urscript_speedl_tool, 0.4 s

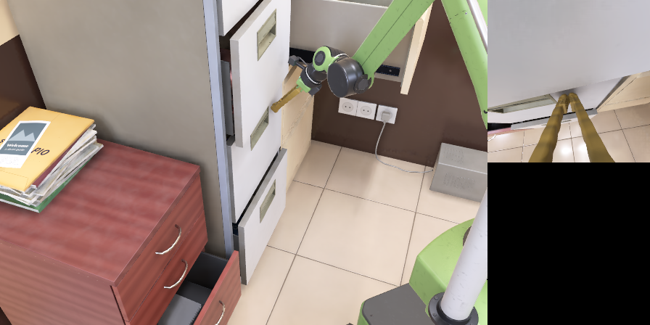R 81 892 1300, -58 77 25, 39 0 92, 0. Camera 1112, -2 66 75, 100 3 0

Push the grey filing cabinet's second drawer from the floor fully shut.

speedl(in_tool([-0.097, 0.005, -0.144, 0.02, -0.13, -0.01]), a=5)
rq_move(149)
